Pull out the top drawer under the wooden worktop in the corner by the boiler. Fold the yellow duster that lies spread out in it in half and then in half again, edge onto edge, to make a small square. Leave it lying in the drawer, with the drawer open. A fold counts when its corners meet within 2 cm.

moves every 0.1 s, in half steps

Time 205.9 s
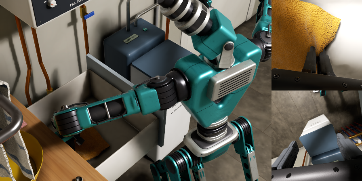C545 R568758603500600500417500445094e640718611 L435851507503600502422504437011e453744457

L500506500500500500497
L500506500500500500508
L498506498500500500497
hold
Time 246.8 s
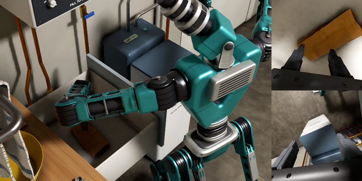C545 R568758603500600500417500445094e640718611 L451836532499600500491500400059e451745468

L509496491500464500500e501494492
L509496491500464500500e501496490
L509496491500464498500e501498490
L507496490500464500500e501498490
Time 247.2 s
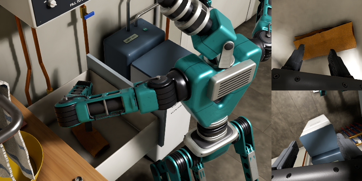C545 R568758603500600500417500445094e640718611 L454835530500600500519500402059e452743466

L509496491500464500500e501498490
L509496491500462500500e501496490
L509496489500462500500
L509498491500466500500
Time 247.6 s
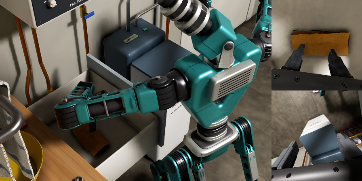C545 R568758603500600500417500445094e640718611 L456834527500600500550500413059e452743463

L507498492500468500500
L506498494500476500500
L504498494500486500500
L502500498500492500500
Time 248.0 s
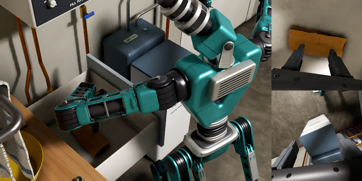C545 R568758603500600500417500445094e640718611 L457833526500600500565500424059e452743462

L500500500
hold
hold
L498512498500502500500
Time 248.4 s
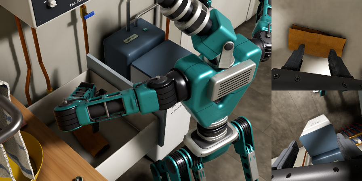C545 R568758603500600500417500445094e640718611 L457834526500600500566500425059e452743462

L496526496
L494544494500504500500
L494556494
L496552496500502500500
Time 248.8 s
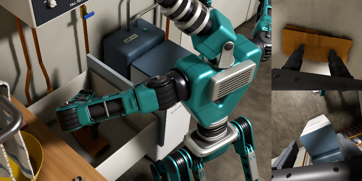C545 R568758603500600500417500445094e640718611 L456844524500600500564500423059e452746464

L498538498
L500530500
L500524500
L500512500
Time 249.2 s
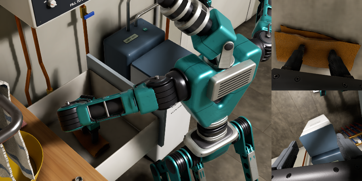C545 R568758603500600500417500445094e640718611 L456850524500600500564500423059e453750466

hold
hold
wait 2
L500504500500500500497
hold
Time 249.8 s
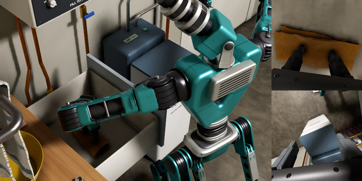C545 R568758603500600500417500445094e640718611 L456850524500600500564500423057e453750466

hold
L500504498500500500497
hold
L500504498500500500497
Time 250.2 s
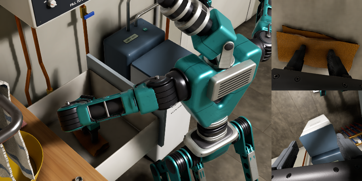C545 R568758603500600500417500445094e640718611 L456850525499600500564500423053e453750466

hold
L500504498500500500497
hold
hold
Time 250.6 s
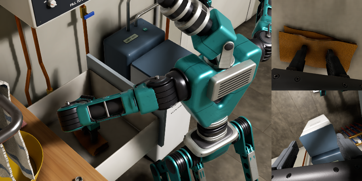C545 R568758603500600500417500445094e640718611 L456850525499600500564501423048e453750466

L500504498500500500497
hold
L500504498498500500497
hold
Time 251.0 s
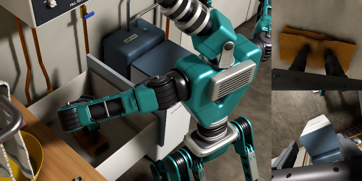C545 R568758603500600500417500445094e640718611 L456850524499600500564501423042e453750466

L500504500500500500497
hold
L500504498500500500497
hold
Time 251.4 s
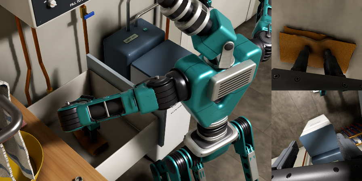C545 R568758603500600500417500445094e640718611 L456850524499600500564500423037e453750466

L500504500500500500497
hold
L500504498500500498497
hold
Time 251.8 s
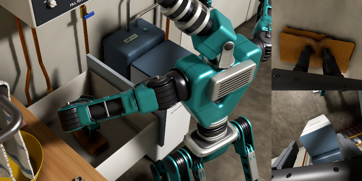C545 R568758603500600500417500445094e640718611 L456850524499600500564500423032e453750466

L500504498500500500497
hold
hold
L500504498500500500497
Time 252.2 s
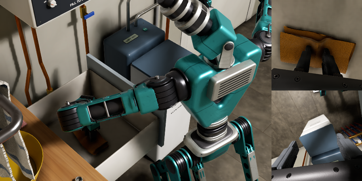C545 R568758603500600500417500445094e640718611 L456850524500600500563501423029e453750466

hold
L500504498498500500497
hold
L500504500500498500497
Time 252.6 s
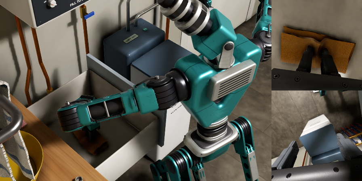C545 R568758603500600500417500445094e640718611 L456850524500600500563500423024e453750466

hold
L500504500500500500497
hold
L500504498500500500497
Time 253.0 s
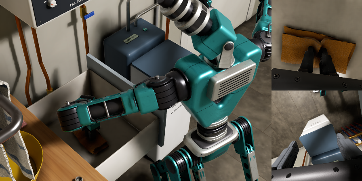C545 R568758603500600500417500445094e640718611 L456850524499600500564500423019e453750466

hold
L500504498500500500497
hold
L500504500500500500497
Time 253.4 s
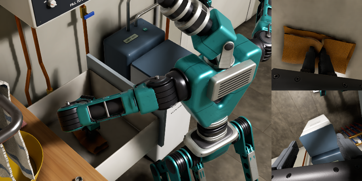C545 R568758603500600500417500445094e640718611 L456850524499600500564501423014e453750466

hold
L498504500500500498497
hold
L500504498
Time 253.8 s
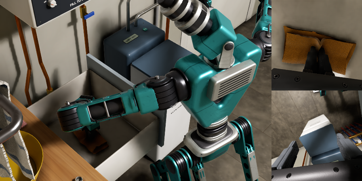C545 R568758603500600500417500445094e640718611 L456850525500600500564500423008e453750466

hold
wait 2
L500500500500500500505
hold
hold
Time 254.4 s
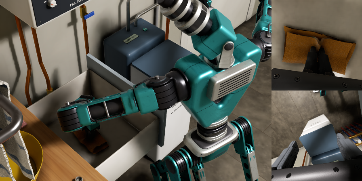C545 R568758603500600500417500445094e640718611 L456849525500600501563501423010e453750466

hold
L500502498500500500497
hold
L500504498
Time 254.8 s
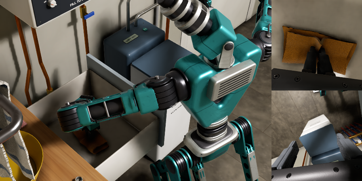C545 R568758603500600500417500445094e640718611 L456849525500600501563501423011e453750466

L500506498498500500497
L500508498
hold
hold
hold
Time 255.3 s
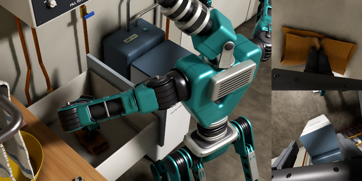C545 R568758603500600500417500445094e640718611 L456850525500600500563500423006e453750466

L500506498500498498516
L500506500500498498526
L498506502
L498506500498500500527
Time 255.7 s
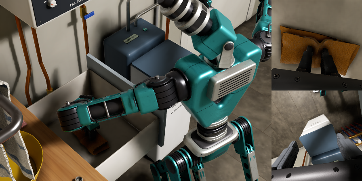C545 R568758603500600500417500445094e640718611 L455850525500600500564500423029e453750467

L498506500
L498506502500500500518
L498506502
L498506502500500500510
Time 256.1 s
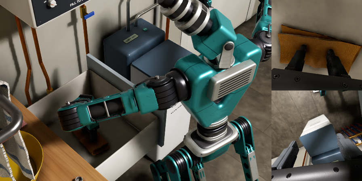C545 R568758603500600500417500445094e640718611 L455850526500600500564500423055e453750467

L498506502
L498506502
hold
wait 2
L500494500
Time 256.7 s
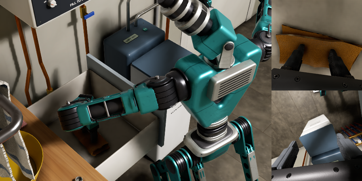C545 R568758603500600500417500445094e640718611 L455850526500600500564500423060e453750467

L500480500
L502464498
L508448495
L519440493
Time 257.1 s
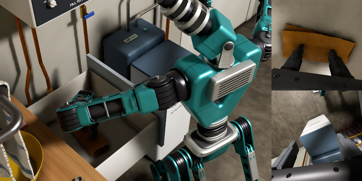C545 R568758603500600500417500445094e640718611 L455842525500600500564500423060e453747464

L525440492
L520452493
L512470495
L506488498
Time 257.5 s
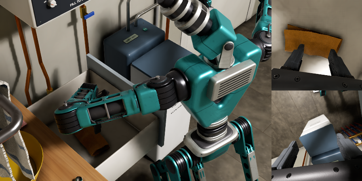C545 R568758603500600500417500445094e640718611 L460832524500600500564500423060e453743459

L502496500
hold
hold
L498502502500506500500
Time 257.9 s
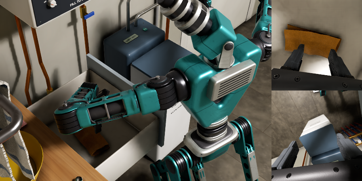C545 R568758603500600500417500445094e640718611 L460831524500600500564500423060e453743459

L496506506500512500497
L493508510500522500500
L491510511498530500500
L491512511500534500500
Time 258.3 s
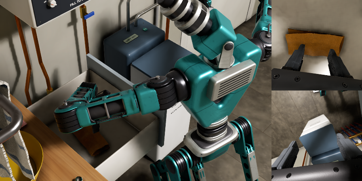C545 R568758603500600500417500445094e640718611 L459833526500600500551500414057e452744461

L489512513500534500500e497500518
L489512513500536500500
L489510515500536500497
L489512513500536500500
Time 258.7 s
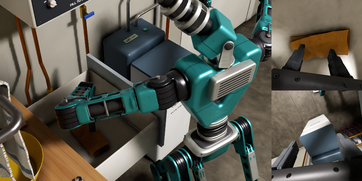C545 R568758603500600500417500445094e640718611 L457835528500600500528500404057e452744465

L489512513500536500500
L491510513500536502500
L491510513498536502500
L491510513498536500500
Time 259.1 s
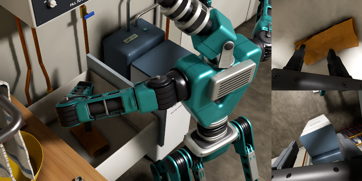C545 R568758603500600500417500445094e640718611 L454838532500600499497499400054e452746469

L489510513498536500500
L489510513498534502497
L491510513498534502500e498500522
L491510513498536502500
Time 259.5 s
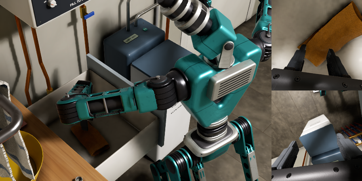C545 R568758603500600500417500445094e640718611 L452840535499600497470497405051e452747473

L491508513498536502500
L491508513496536502500
L491508513496536502500
L491508513496536502500
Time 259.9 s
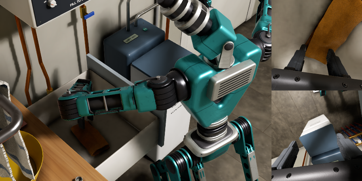C545 R568758603500600500417500445094e640718611 L450842538497600496445494417051e452748478

L489508511496534504500
L491508511496534504500
L493508512496532502500
L495506510498524502500
